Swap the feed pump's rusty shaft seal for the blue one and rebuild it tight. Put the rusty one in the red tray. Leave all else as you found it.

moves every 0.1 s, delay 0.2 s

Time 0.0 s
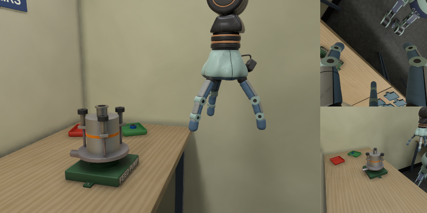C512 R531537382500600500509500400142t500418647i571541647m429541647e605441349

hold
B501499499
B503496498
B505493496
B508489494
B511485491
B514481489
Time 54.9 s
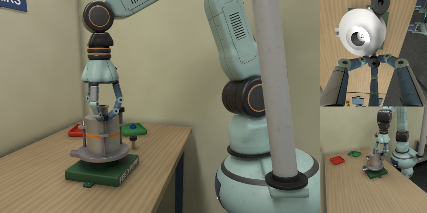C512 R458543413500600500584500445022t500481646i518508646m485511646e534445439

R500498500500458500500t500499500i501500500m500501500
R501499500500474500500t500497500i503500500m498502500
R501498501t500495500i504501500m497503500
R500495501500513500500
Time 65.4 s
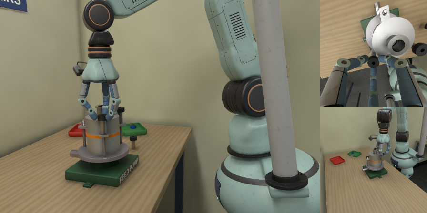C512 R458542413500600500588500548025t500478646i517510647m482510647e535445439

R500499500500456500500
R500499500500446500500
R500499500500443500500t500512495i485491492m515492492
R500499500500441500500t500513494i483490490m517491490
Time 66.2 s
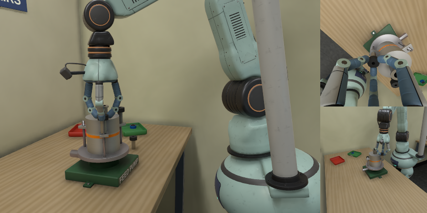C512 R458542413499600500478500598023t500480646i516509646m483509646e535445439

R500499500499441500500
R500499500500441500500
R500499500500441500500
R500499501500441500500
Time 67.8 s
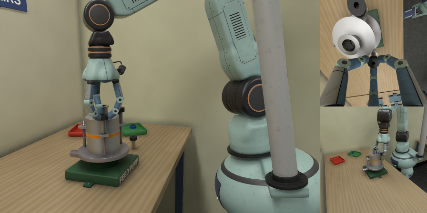C512 R459542413500600500562500421022t500480646i516509646m483510646e535445439

R500499500500449500500t500503499i495497498m505497498
R500499500500458500500t500499500i501500500m499500500
R500500500500474500500t500497500i503501500m498501500
R500499500499491500500t500495500i504502500m497502500
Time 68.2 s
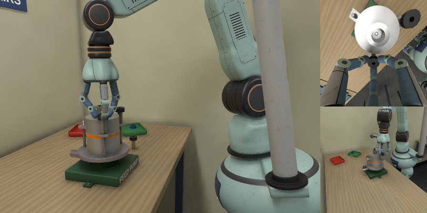C512 R458542413500600500600500494023t500480646i516510646m483510646e535445439

R500496500500514500500
R500493500500533500500t500498500i503502500m497502500
R500495500500547500500i503501500
R500499500500555500500t500499500i502501500m498501500
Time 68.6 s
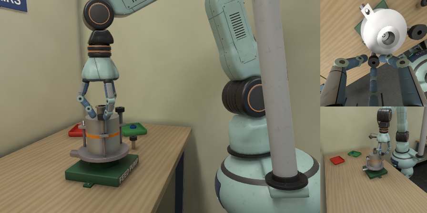C512 R458541413500600500600500507032t500475646i520512646m480512646e535445439

R500500500500558500500
R500500500500560500500
R500500500500558500500
R500500500500559500500
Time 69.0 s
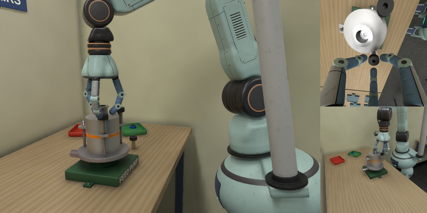C512 R458540413500600500575500434036t500474646i523513646m477513646e535445439

R500500500500559500500
R500500500500559500500
R500500500500559500500
R500500500500559500500
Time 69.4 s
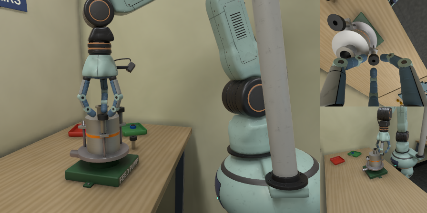C512 R458539413499600500497500400036t500474646i523513646m477513646e536444439

R500500500500559500500
R500500500500558500500
R500500500500558500500
R500500500500559500500
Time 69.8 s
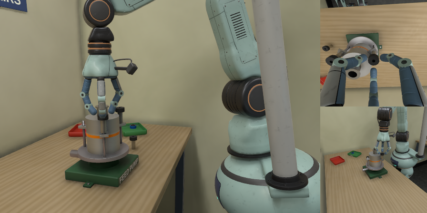C512 R458539413499600500419499441036t500474646i523513646m477513646e536444439

R500500500500559500500
R500500500500559500500
R500500500500559500500
R500500500500560500500
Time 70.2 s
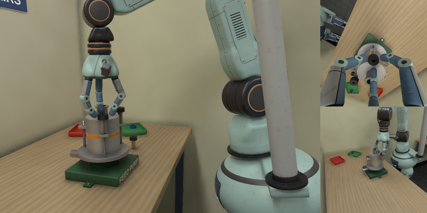C512 R458539413500600500403499525036t500474646i523513646m477513646e535445439

R500500500500559500500
R500500500500559500500
R500500500500559500500
R500500500500558500500
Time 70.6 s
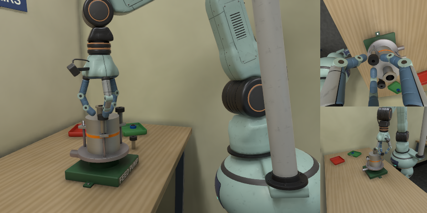C512 R458539413500600500459500591036t500474646i523513646m477513646e535445439

R500500500501558500500
R500501500501557500500
R500504500500549501500
R500506500500537501500t500504500i496498500m504498500
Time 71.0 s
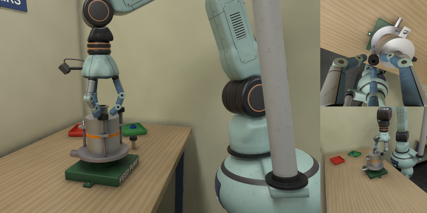C512 R458539413500600500545500589036t500474646i523513646m477513646e535445439

R500505500500523500500
R500503500500510500500i497499500m504498500
R500501500t500504500i496498500m504498500
Ri496498500m499500500
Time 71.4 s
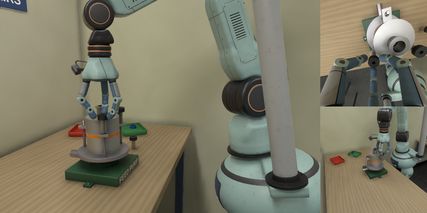C512 R458541413500600500586500551031t500477646i520511646m480512646e535445439

R500500500t500504501i501500500m499500500
Rt500499500i499499499m501499499
Rt500505497i491495495m510494496
Rt500511494i483491491m517491492
Ri485491492m514492493
R500500500t500510496i486492493
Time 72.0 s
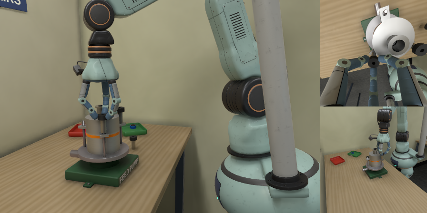C512 R458542413499600500588501548024t500480646i518510646m482510646e535445439

Rt500509496
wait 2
R500500500500486500500
R500500500500469500500
R500500499500456499500
R500500499500446499500t500510495i486491493m514492493
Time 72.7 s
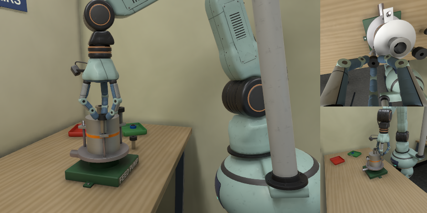C512 R458542413499600500579501561023t500481645i517510646m483510646e535445439

R500500500500442500500t500512495i484489492m516491492
R500500500500442500500t500513494i482488490m518490490
R500500500500440500500t500514493m519489489
R500500500499440500500i482488489m519490490
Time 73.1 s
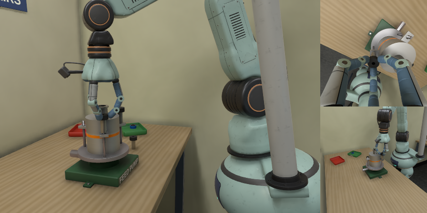C512 R458542413500600500511500599023t500481645i517510646m483510646e535445439

R500500500499442500500
R500500500500441500500
R500500500500441500500
R500500500500442499500
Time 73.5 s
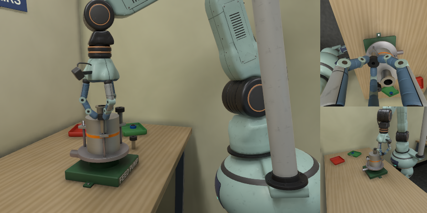C512 R458542413499600500429500571022t500481645i517509646m483510646e535445439

R500500500500440499500
R500500500500440500500
R500500500500441500500
R500500500500440500500
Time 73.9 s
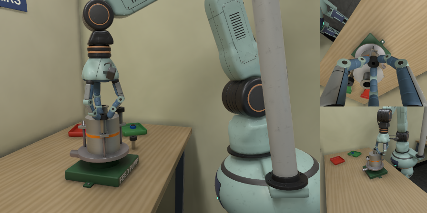C512 R458542412500600500401500490022t500481645i517509646m483510646e535445439

R500500500500441500500i482488489m518489490
R500500500500441500500
R500500500500441500500
R500500500500440500500
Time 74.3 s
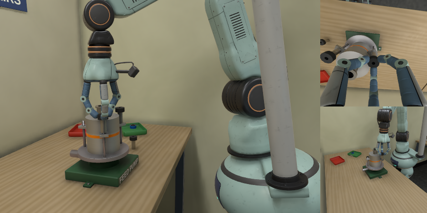C512 R458542412500600500446500416022t500481645i517509646m483510646e535445439

R500500500500441500500
R500500500500441500500
R499500500500441500500
R499500500500442500500
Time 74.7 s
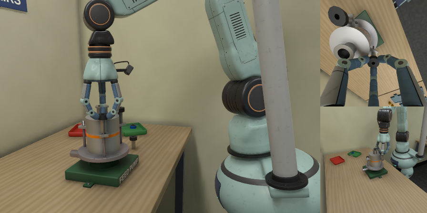C512 R459542412500600500532500405022t500481645i517509646m483510646e535445439

R500500500500441500500
R500500500500442500500t500511495i486490493m513491493
R499500500500448500500t500504499i495497498m505497498
R499500500500458500500t500499500i501500500m499501500
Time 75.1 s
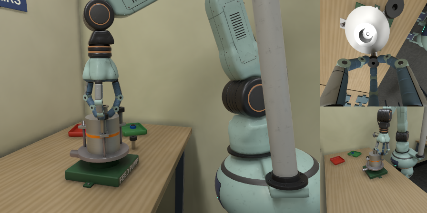C512 R459542413500600500594500465022t500481645i517509646m483510646e535445439

R500501500500474500500t500497500i503501500m498502500
R500500500500491500500t500496500i503501500m497502500
R500497500500513500500
R500493500500533500500
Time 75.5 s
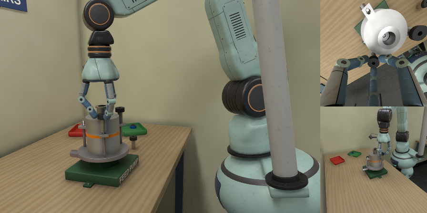C512 R458542413500600500599500517028t500478646i519511646m481511646e535445439

R500495500500548500500t500498500i502502500m498501500
R500498500500556500500i502502500m498501500
R500500500500558500500t500498500i502502500
R500500500500559500500
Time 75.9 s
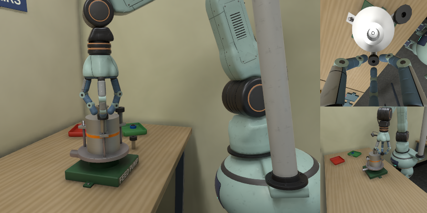C512 R458540413500600500593500463033t500475646i521512646m479513646e535445439

R500500500501559500500t500499501m499500500
R500500500501558500500
R500500500500559500500
R500500500500560500500
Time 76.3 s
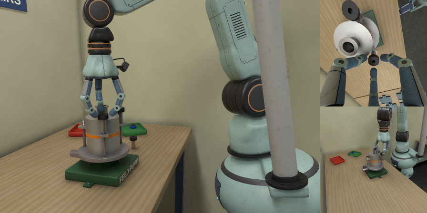C512 R458539413500600500530500405037t500474646i523513646m477513646e535445439

R500500500500559500500
R500500500500558500500
R500500500500559500500
R500500500500558500500
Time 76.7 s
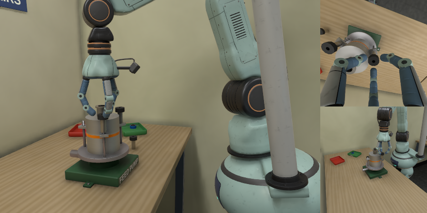C512 R458540413500600500443500418037t500473647i523513646m477513646e535445439

R500500500500560500500
R500500500500560500500
R500500500500559500500
R500500500501558500500
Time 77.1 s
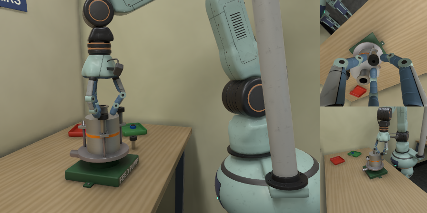C512 R458539413500600500400500492037t500473647i523513646m477513646e535445439

R500500500501559500500
R500500500500559500500
R500500500500559501500
R500500500500558501500
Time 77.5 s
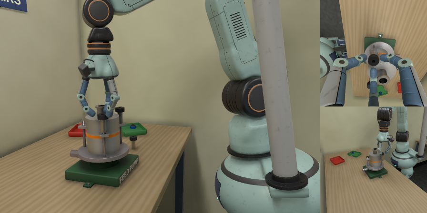C512 R458540413500600500432500573037t500473647i523513646m477513646e535445439

R500500500500559500500
R500500500500559500500
R500500500500559500500
R500501500500558500500
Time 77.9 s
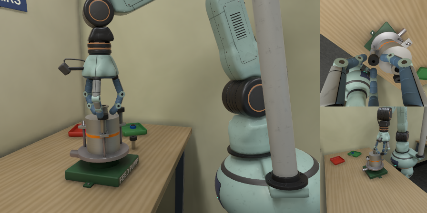C512 R458539413500600500513500599037t500473647i523513646m477513646e535445439

R500505500501548500500
R500508500501537500500t500506500i496498500m504498500
R500507500500522500500
R500505500499510500500t500506500i497499501
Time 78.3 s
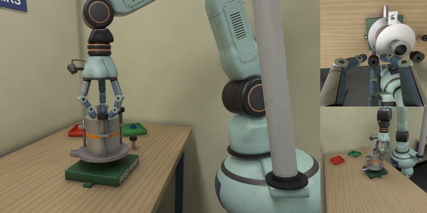C512 R458541412500600500580500561035t500474647i522512646m477513646e535445439

R500501500500503500500t500506500i496498500m504498500
Rt500500499i496497500m504498500
R501500500500500500500t500500499i499500500m504498500
Rt500506498i495497498m504497498
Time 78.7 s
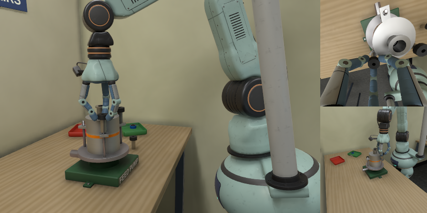C512 R458542412500600500588500548026t500480648i518511647m481511647e534445439

R500500500500497500500t500514495i487493493m511494494
R500500500500485500500t500518493i482490490m516491491
R500500500500471500500t500515494i484491492m514492493
R501500501500457500500t500515493i483489490m516491491
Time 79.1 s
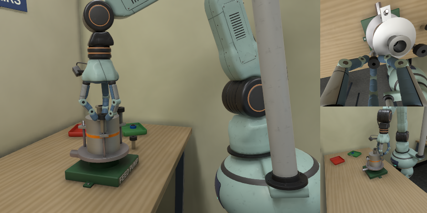C512 R458542412500600500585500552023t500481647i517510647m483510646e534445439

R501500501500446500500t500516492i482488489m518490490
R500500501500442500500t500517491i481487488m519490489
R500500501500440500500m519491489
R500499501500440499500t500517492
